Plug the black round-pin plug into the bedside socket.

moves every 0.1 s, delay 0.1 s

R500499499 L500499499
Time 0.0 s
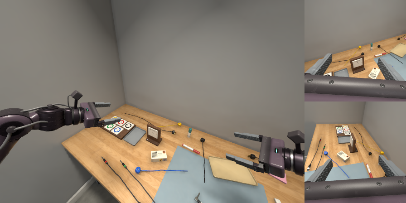C530 R576589319439541568567482572110e622585200 L450573350568533565563519425110e377594251

B501502498
B502508492
R499500499 L499500499 B504516484
B506524476
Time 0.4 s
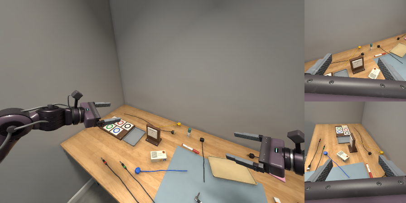C530 R576590319439540568568482572110e620585200 L450572350568533565563519425110e375594252

B508531469
B510538463
B512544457
B514549450
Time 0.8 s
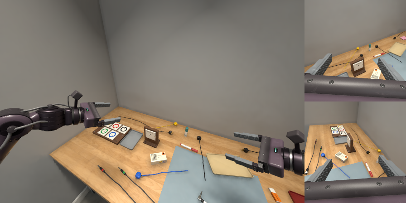C530 R576590319439541568567482572110e621585200 L450573351568533565563519425110e376594252

B516553445
B517557442
B518560440
B519562437
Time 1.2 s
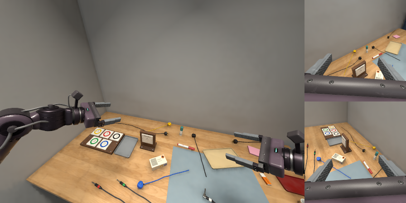C530 R576590319439541568567482572110e622585200 L451573351568533565563519425110e377594252

B520563436
B519563436
B519562437
B518560439
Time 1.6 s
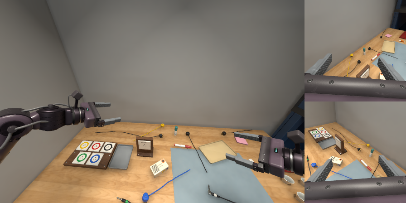C530 R576589319439541568567482572110e622585200 L451573350568533565563519425110e377594252

B517558442
B515554446
B514549450
B513543456
